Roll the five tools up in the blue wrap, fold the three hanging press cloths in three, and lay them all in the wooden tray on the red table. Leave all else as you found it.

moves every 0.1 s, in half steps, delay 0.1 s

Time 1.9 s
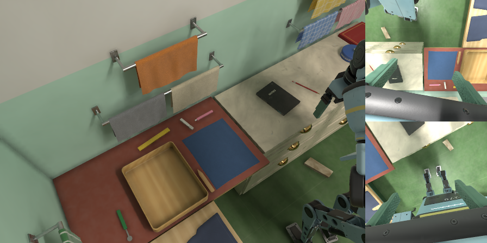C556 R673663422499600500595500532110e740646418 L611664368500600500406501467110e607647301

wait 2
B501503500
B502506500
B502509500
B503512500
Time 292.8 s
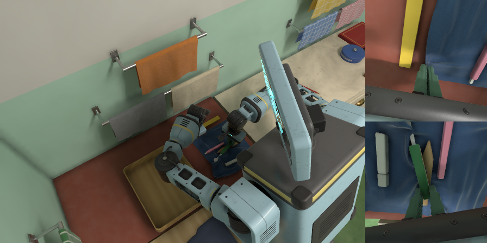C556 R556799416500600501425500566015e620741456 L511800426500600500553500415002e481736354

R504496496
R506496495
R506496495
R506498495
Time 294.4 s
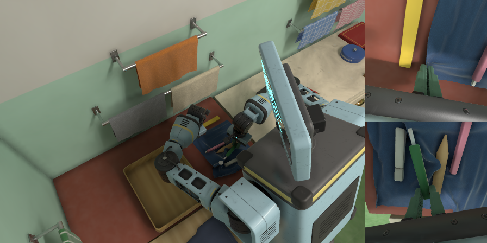C556 R562797410500600501425500566015e622742457 L511800426500600500553500415002e481736354

R509500493
R507500493
R507500493
R507500493
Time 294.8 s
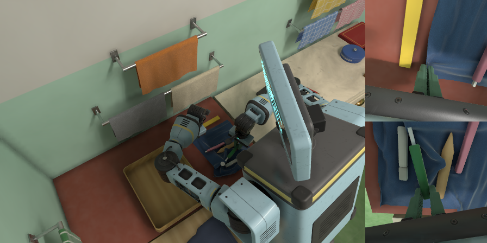C556 R563797409500600501425500566015e623742457 L511800426500600500553500415002e481736354

R509500493
hold
R502500498
hold
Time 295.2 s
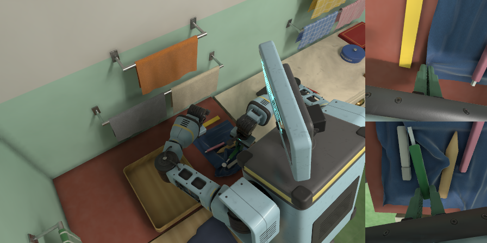C556 R565797408500600501425500566015e624743457 L511800426500600500553500415002e481736354

hold
hold
hold
hold
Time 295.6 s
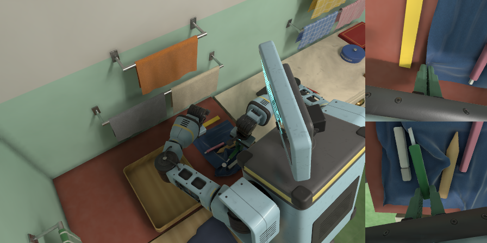C556 R565797408500600501425500566015e623743457 L511800426500600500553500415002e481736354

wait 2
R502498498
R506498495
R507498493
R507498493
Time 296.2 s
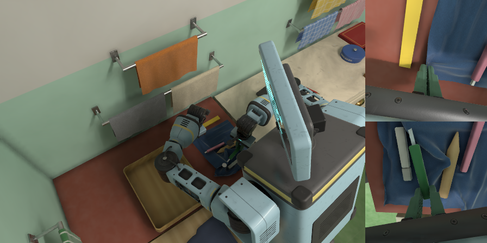C556 R566797407500600501425500566015e624743457 L511800426500600500553500415002e481736354

R507498493
R505498494
R506498495
R508498495
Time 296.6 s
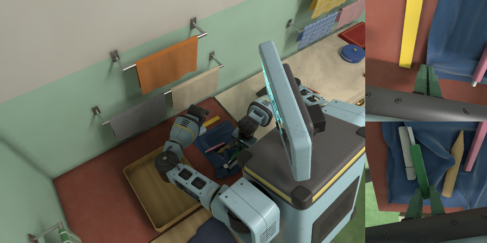C556 R567796406500600501425500566015e624743457 L511800426500600500553500415002e481736354

R507498493
R505498494
R505498494
R507500493
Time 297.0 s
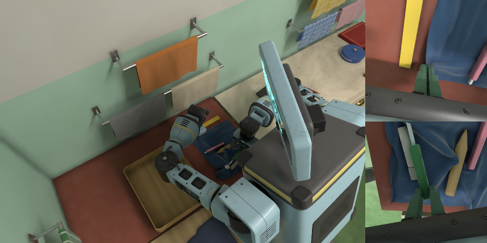C556 R568796405500600501425500566015e624743457 L511800426500600500553500415002e481736354

R507500493
R505498494
R505498494
R508498495
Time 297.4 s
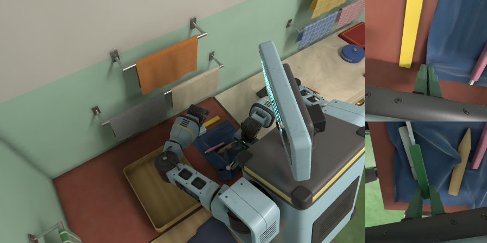C556 R570796403500600501425500566015e624744456 L511800426500600500553500415002e481736354

hold
hold
hold
hold
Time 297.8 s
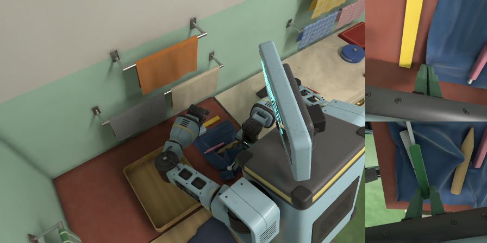C556 R571796403500600501425500566015e625744456 L511801426500600500553500415002e481736354

hold
R500494500500502502500
R500486500500506502500
R500482502498510500500
R500480502498512498500
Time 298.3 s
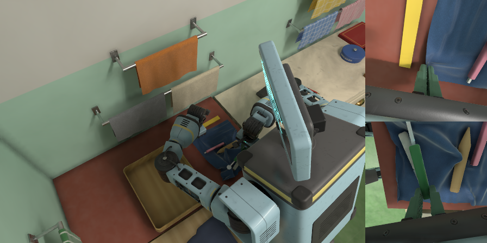C556 R571794403499600501427499569015e625744457 L511800426500600500553500415002e481736354

R500480502500512500500
R498480502500514500500
R496484504500516500500
R495486506500516500500
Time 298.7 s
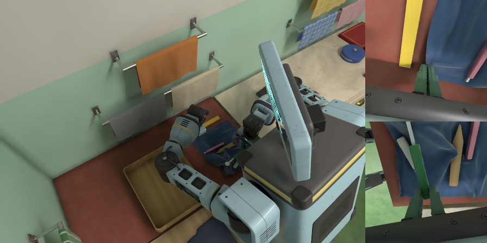C556 R570789403500600500435500576015e625742457 L511800426500600500553500415002e481736354

R493488511500514500500
R491490513500514500500e500488504
R491492511500512500500
R493496507500510500500
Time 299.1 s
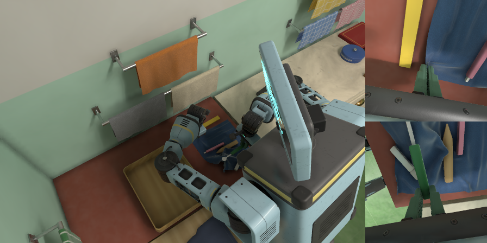C556 R569787406500600500444500583015e624741458 L511800426500600500553501415002e481736354

hold
hold
R500500500
hold
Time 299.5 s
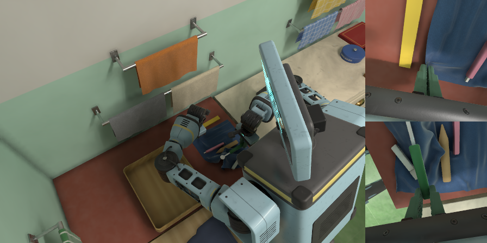C556 R568787406500600500447500585015e624740458 L511801426500600500553500415002e481736354

hold
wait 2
L498502502500500500510
L498500500500500498522
L500488498500500496500
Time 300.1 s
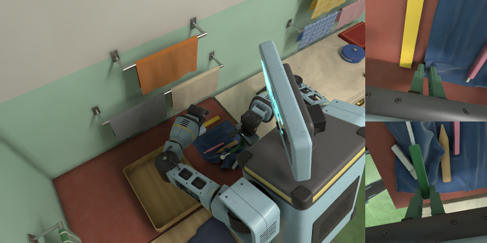C556 R568787406500600500447500585015e624740458 L511801426500600500553500415024e481736354

L499470494503500494507
L501448488509500487500
L502436480512500481503
L509438467512500479500
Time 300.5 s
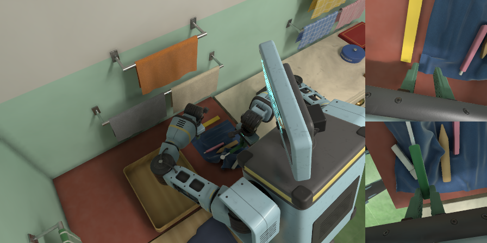C556 R568787406500600500447500585015e624740458 L511790423509599506553500415034e476733348

L516450456512500479504
L525460446514500479500
L531468435514500479500
L535478435510500479500
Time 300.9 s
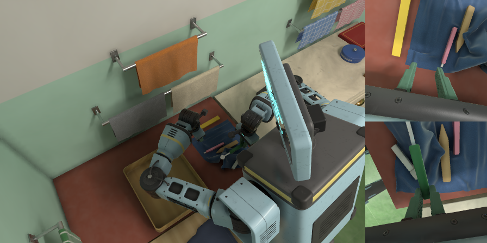C556 R568787406500600500447500585015e624740458 L516781411525595516553501415038e468734332

L537488439508500481500
L539494440509500485500
L539500440509500487503
L541500442507500487500e491506445
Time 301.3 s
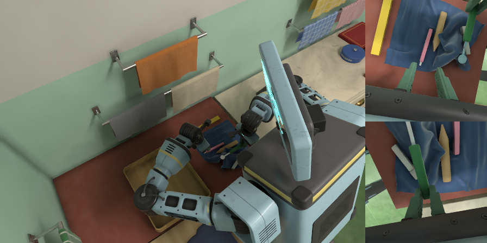C556 R568787406500600500447500585015e624740458 L524779399535591522553500415040e465736322

L541500444505500490500e494504452
L534500457503500492500e497504464
L524502472503500494500
L511502485
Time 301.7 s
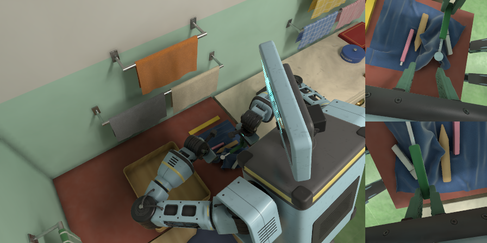C556 R568787406500600500447500585015e624740458 L532779388542587527554500416041e464737310

hold
L500500500
hold
hold
R499502494 L497500494
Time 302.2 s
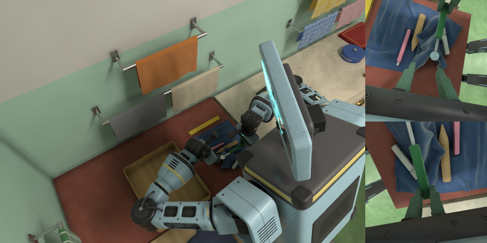C556 R568787406500600500447500585015e624740458 L533779387543586527553500415041e464737309

R497504486 L497500486498500502497
R496506480 L494502480
R496508476 L494504476498500502500
R494508474 L494504474498500504500
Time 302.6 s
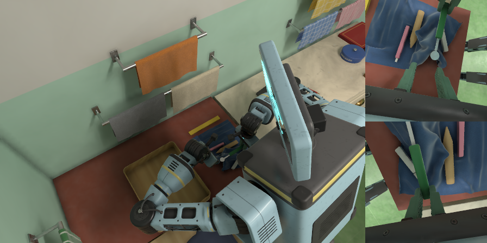C556 R567788402500600500447500585015e621742456 L531779383541587526554500416038e464737306

R494510474 L496506474498502504500
R494510474 L498508476498502502500
R494512474 L500508476498500502500
R494512474 L502508478498500502497
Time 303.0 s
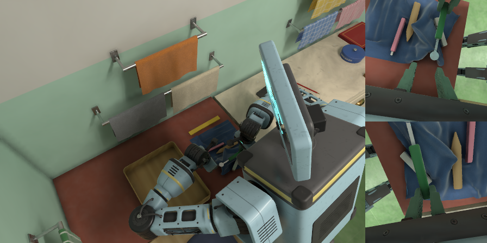C556 R566790397500600500447500585015e616745453 L531781378539589525553500415038e463736301

R494512476 L502508480498500502500
R492512477 L504510482498500502500
R490512479 L506512481498500502500
R490512479 L508512481498500502500
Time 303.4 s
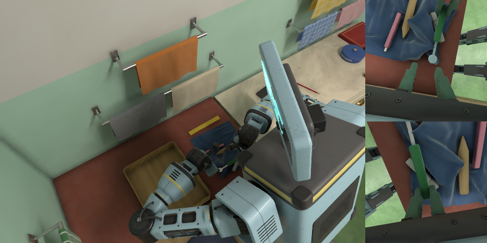C556 R564793392500600500447500585015e613747451 L532783374538589524553500415035e464736299

R492514477 L508514481498500502500
R492516477 L507516483498500502500
R490516481 L509516483498500502500
R491512485 L507514487
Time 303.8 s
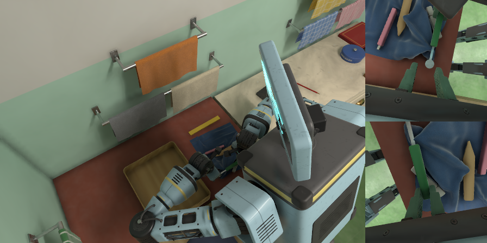C556 R562796387500600500447500585015e609750448 L533786370537590523553500415035e464737297

R495508488 L505510492
R497504494 L502506496
L500502498
hold
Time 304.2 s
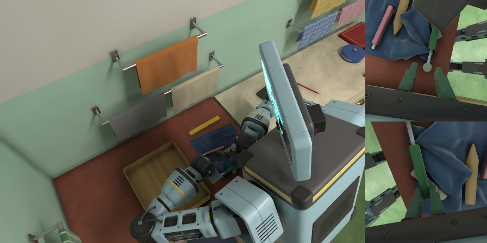C556 R561798385500600500447500585015e607751446 L534788368536590522553500415035e465739296

hold
L506504501502500498500
L510510503505500494500
L514516505507500489500
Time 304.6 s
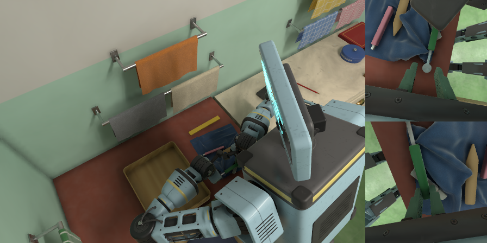C556 R561798385500600500447500585015e607751446 L535788369537590523553500415035e465739296

L517518507509500485500
L517520507509500487500
L517520507507498491500
L517520509
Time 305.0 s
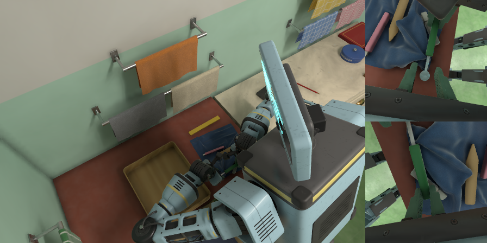C556 R561798385500600500447500585015e607751446 L539793370546584529553500415035e466741293

L515520509502500498500
L515522509e503512516
L515522507e504514518
L513522507
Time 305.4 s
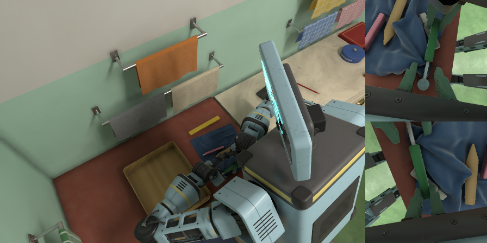C556 R561798385500600500447500585015e607751446 L542797372547583530553500415035e467745295

L513522507
L510518505
L506512505
L502506504
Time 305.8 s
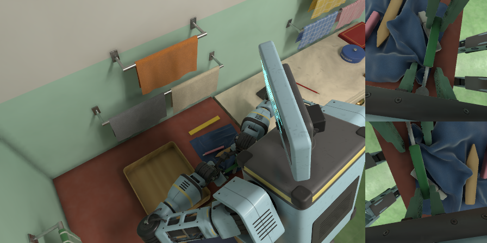C556 R561798385500600500447500585015e607751446 L545802373547583530553500415035e469749298

L500502500
hold
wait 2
L500502500
L500506500
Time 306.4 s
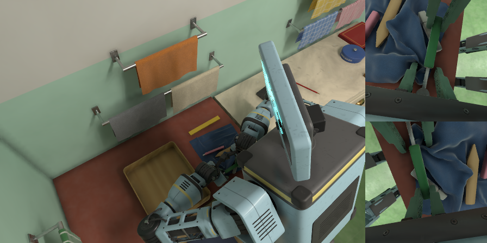C556 R561798385500600500447500585015e607751446 L545802373547583530553501415035e469749297

L500506500
L500506500
L500506500
L500506500
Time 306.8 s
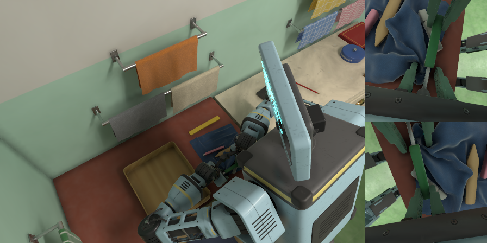C556 R561798385500600500447500585015e607751446 L545803373547583530553501415035e469750297

L500508500
L500500500
hold
hold
hold
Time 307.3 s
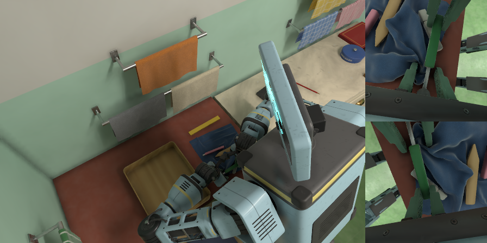C556 R561798385500600500447500585015e607751446 L545803373547583530553501415035e469750297

hold
hold
hold
L500504502
L502504502
L502506500
L502506500
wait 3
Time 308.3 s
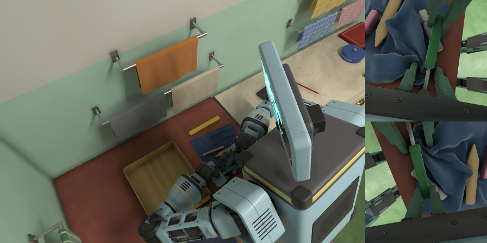C556 R561798385500600500447500585015e607751446 L545803374547583531553501415035e470750297

R511496507
R521494516
R530490523
R536484527 L502506500
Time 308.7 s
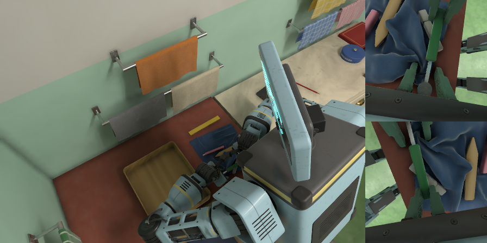C556 R566797388500600500447500585015e612750449 L545803374547583531553501415035e470750297

R537478533
R531476537
R524476540
R516476541
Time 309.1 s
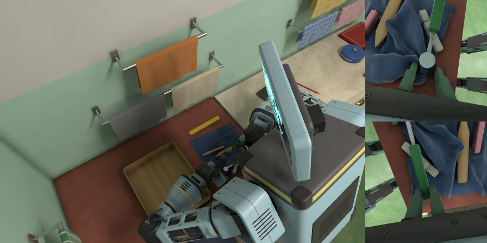C556 R572792395499600500447500585015e619747453 L545803374547583531553501415035e470750297

R501480538
R489486537
R482490542
R476490544
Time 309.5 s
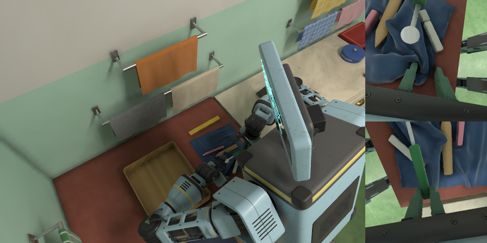C556 R572788403500600500447500585015e625743457 L545803374547583531553501415035e470750297

R472490549
R470494551
R470496549
R470498547
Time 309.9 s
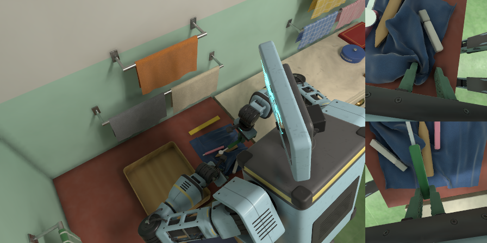C556 R565786416500600500447500585015e627739459 L545803374547583531553501415035e470750297

R470500545 L502506500
R470502543
R467504541e490488503
R467506539
